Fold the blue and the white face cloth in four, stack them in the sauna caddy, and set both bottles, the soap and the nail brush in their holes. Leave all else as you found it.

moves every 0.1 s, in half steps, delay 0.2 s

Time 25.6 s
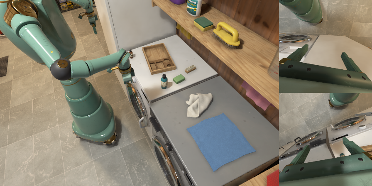C550 R461699426500600499478501598110e403623388 L384700596500600499479501598110e321625626

hold
B500499500
B501495501
B502491501
B504486502
B505481502
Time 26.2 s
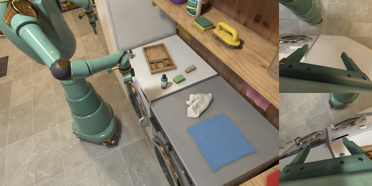C550 R461698425500600499478501598110e403623388 L384700595501600499478501598110e321625625

B506476503
R500500498 B507472503
B508468504
B509463505
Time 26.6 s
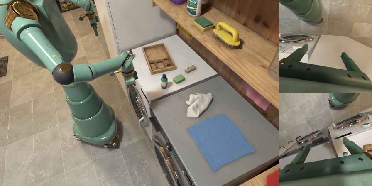C550 R466698418500600499477501597110e408623381 L388700587501600499478501597110e323625618

L500498498 B510459505
B511455505
B512452506
B513448507
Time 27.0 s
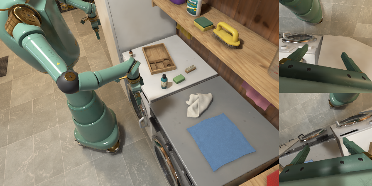C550 R474698405500600499476501597110e416623368 L394700574501600499476501597110e329625604

B514445507
B515443507
B515440507
B516438508
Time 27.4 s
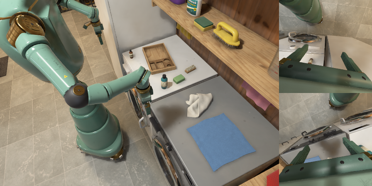C550 R486698388500600499474501597110e428623350 L403700555501600499475501597110e337625585

B516437508
B516435508
B517433508
B517433508
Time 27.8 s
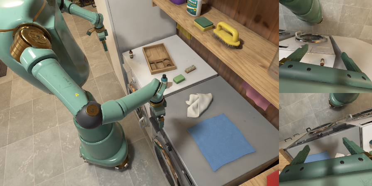C550 R501698367500600499472501596110e443623329 L414700532501600499472501596110e347625561

B517433508
B517433509
B517433509
B517434508
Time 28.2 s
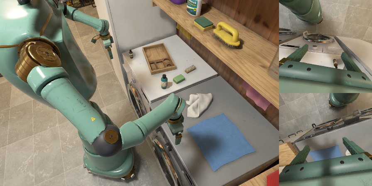C550 R517699345500600500470500595110e460623306 L426700508501600499470501595110e358625536

B517435508
B516436508
B515438508
B515440507
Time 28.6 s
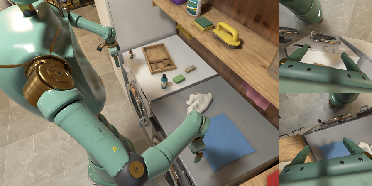C550 R534699325500600500467500595110e478623284 L438700485501600499468501595110e370625511

B515442507
B514445507
B513448506
B512452506
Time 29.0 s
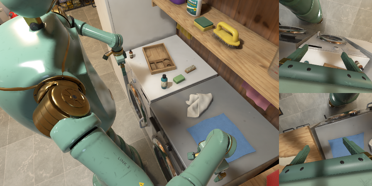C550 R549699306500600500466500594110e494623264 L450700465501600499466501594110e382625489

B511455506
B510459505
B509463504
B508467504
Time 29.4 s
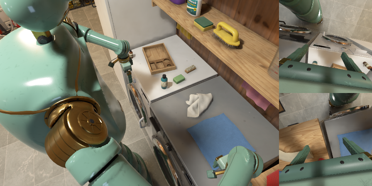C550 R561699291500600500464500593110e508623248 L460700448501600499464501593110e391625471

B507471504
B506476503
B505481502
B504486502
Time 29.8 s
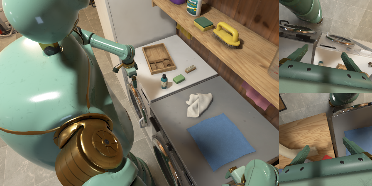C550 R570699282500600500463500593110e517623237 L467700438501600499463501593110e398625458

B503490501
hold
hold
hold
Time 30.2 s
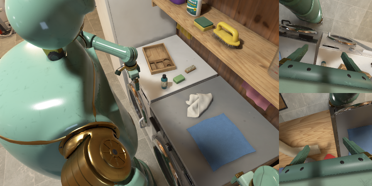C550 R573699278500600500462500593110e522623232 L470700433501600499463501593110e402625453

hold
hold
hold
R498500510500488500496 L521500482500512500496
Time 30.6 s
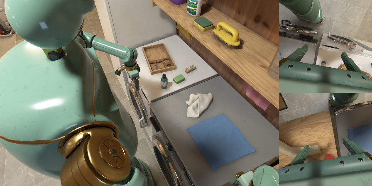C550 R573698278500600499462501593110e522623232 L469700433501600499463501593110e402625453

R494500525500474498487 L543500465502526500487
R491500539498460498500 L570500444502542498500
R489502549498450498491 L588500430502554498491
R489502557498440498500 L601500418504560499500
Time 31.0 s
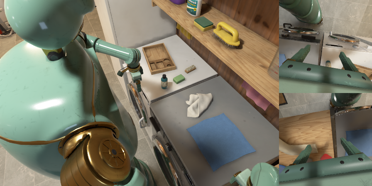C550 R572699281501600500452501587097e522623233 L475700429500600500475500597097e405629451

R489502559499436496491 L606500415504562499491
R488500561499436496500 L606500414503564497500
R486502562499436496491 L604500415503564497491
R486502562499436496500 L604500415503564497500
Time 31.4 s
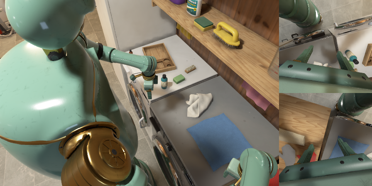C550 R570699293504600499419503559079e524626238 L496700412502600502518498598079e425643442

R486502560499436496490 L604500415502564498491e605516428
R486500560499436496500 L604500413502564498500
R486500562498436498492 L604500413503562497491
R487502558498440498500 L601500417503560497500
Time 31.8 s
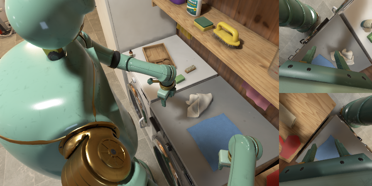C550 R568700306506600500402506516060e526629245 L518700394504600503561495579061e448648429

R487502555499444496496 L596500423503558497496
R490500543501456496500 L578500438503548497500
R491500531500468498500 L556500453501534496500
R494500515500482500500 L528500476500518498500
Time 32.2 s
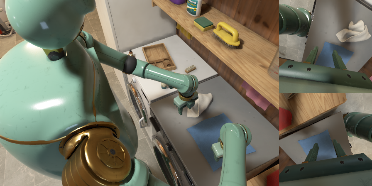C550 R565700318508600502404508474048e528631253 L539700378506600504588493547048e469644412

R496498507
hold
hold
hold
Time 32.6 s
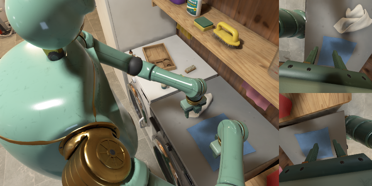C550 R564700321508600503407508463048e529632256 L544700373507600504593492536048e476641405

L500500498
R498500498
hold
hold
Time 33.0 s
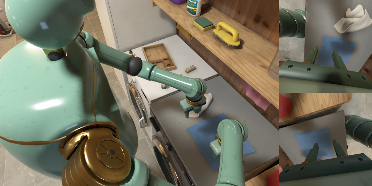C550 R564700321508600503407508464048e529632256 L544700373508600504593491536048e476641406

R500498500
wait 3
R498498500
Re503504497 L498498500e499510504
Le499514506
Re505512495 Le501518506
Re505512495 Le503516507
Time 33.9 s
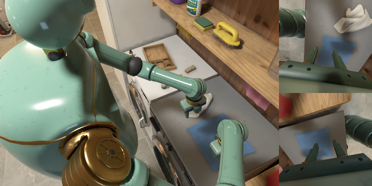C550 R564700321508600503407509464048e529632255 L544700373508600504593491536048e476642406

R500498500e505516495 Le503520507
Re507516495 L502496500e505522507
Re508518494 Le505526507
R500498500e510520494 L500498500e506528510
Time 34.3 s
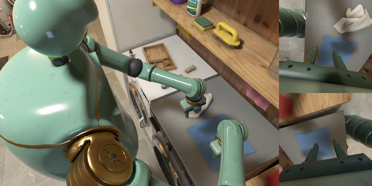C550 R564700320508600503407509464048e530635254 L544700373508600504593491536048e476645407

Re510522494 Le506530510
Re512522494 L500500500500500500500e508532510
Re512522494 L500498500e510532510
Re512524494 Le510532510
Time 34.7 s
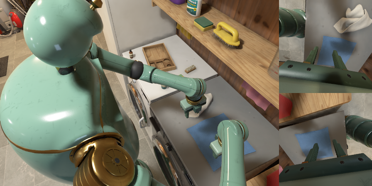C550 R564700321508600503407509464048e532639253 L544700373508600504593491536048e477651409

Re512524494 Le512530509
Re513522495 Le514528509
Re513522495 L500500500e514528509
Re513522497 Le516526510
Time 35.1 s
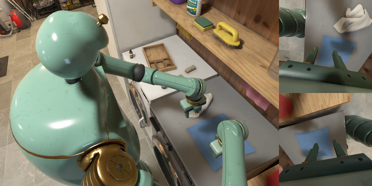C550 R564700321508600503407509464048e534644251 L544700373508600504593491536048e479658411

Re513522497 Le516524512
Re515520497 Le518522512
Re515520497 L500500500e519520515
Re515520497 Le519518515
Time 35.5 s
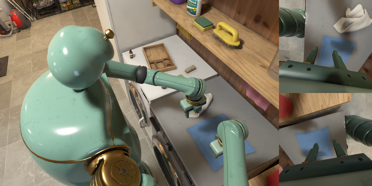C550 R564700321508600503407509464048e537648250 L544700373508600504593491536048e482663413

Re515520499 Le519516515
Re515520499 L500498500e519514517
Re515520499 Le521512517
R500500498e515520499 L500500498498498500500e521510517
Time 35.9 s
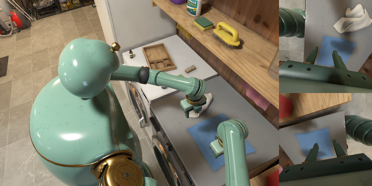C550 R564700321508600504407509464048e540653250 L544700373508600504593491536048e486667416

R500500498e513516499 Le519508515
Re510512500 L500500500e516504512
Re508510502 Le512502509
Re508508502 Le509504506
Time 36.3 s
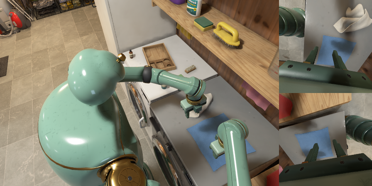C550 R564700320508600504407509464048e543656250 L544700373509600503593491537048e490670420

R498502500
Re504504501 Le505502503
hold
hold
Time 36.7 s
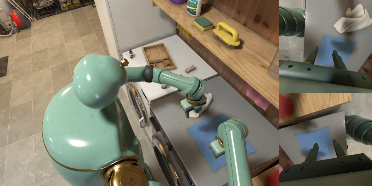C550 R564700320508600503407509464048e544658250 L544700373508600503593491537048e492670421

hold
R500500500
hold
hold
L500502500
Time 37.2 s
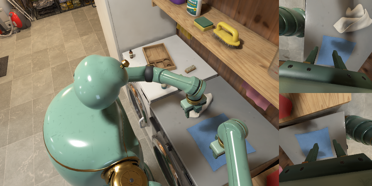C550 R564700320508600503407509464048e544658250 L544700373508600503593491537048e493670422

R498510500e504500499 L500510500e509482516
R500524500e509504498 L500524498e514472530
R500540500e511516496 L500538500500502502500e515478532
R502550500e511526496 L502548502e514494528
R500556500e511534498 L500556500e513506524
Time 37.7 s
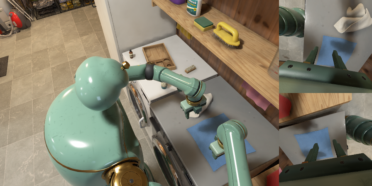C550 R564703320508600503407508464048e545659249 L544703373508600503593491537048e494668425

R500552500500500500500e511538498 L500552500e512514519
R498548500e511538498 L500548500e513516515
R498546500e511538498 L498546500e513520513
R498546500e511538498 L498546500e513522513
